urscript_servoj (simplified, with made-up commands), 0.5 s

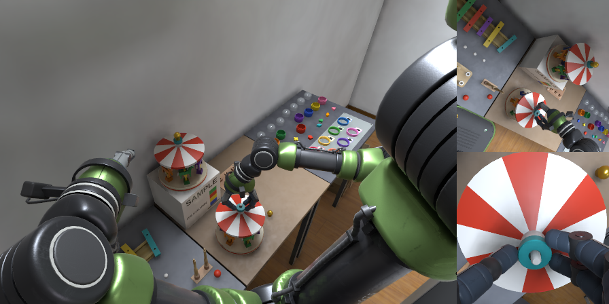R joints -31 2 89 15 -56 154, 457 27 166, -3 -3 -100, -62 -78 4, 23, tips 0 -21 145, 12 19 146, -12 20 147. L joints 51 12 135 86 -107 130, 438 368 561, 52 -27 -81, 44 -73 52, 126, tips 0 75 145, 12 -74 147, -12 -74 147. Torso joints 808. Base. Camera 123 457 934, 48 -53 -70, -75 -67 0
right: servoj([-0.5330, 0.0288, 1.5553, 0.2667, -0.9770, 2.6960])
right: rq_move(208)
right: set_thumb([0.000, -0.021, 0.145])
right: set_index([0.012, 0.019, 0.146])
right: set_middle([-0.012, 0.020, 0.147])
left: servoj([0.8914, 0.2061, 2.3568, 1.4977, -1.8697, 2.2621])
left: rq_move(0)
left: set_thumb([0.000, 0.075, 0.145])
left: set_index([0.012, -0.074, 0.147])
left: set_middle([-0.012, -0.074, 0.147])
set_torso([0.808])
set_base([0.000, 0.000, 0.0000])

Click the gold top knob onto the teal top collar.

right: servoj([-0.5280, 0.0195, 1.6334, 0.2582, -1.0448, 2.7117])
right: rq_move(193)
right: set_thumb([0.000, -0.024, 0.145])
right: set_index([0.012, 0.022, 0.146])
right: set_middle([-0.012, 0.024, 0.147])
left: servoj([0.8921, 0.2058, 2.3577, 1.4985, -1.8699, 2.2623])
set_base([0.000, 0.000, -0.0002])
